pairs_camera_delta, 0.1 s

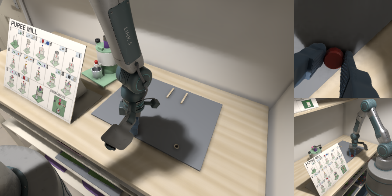R -50 121 639, -6 73 68, -5 68 -73, 28. Base. Camera 546, 6 -73 -68

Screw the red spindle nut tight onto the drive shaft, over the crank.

position x=+0 y=-5 z=-3 grip=-10 | base forward=+0 left=+0 turn_left=+0.0
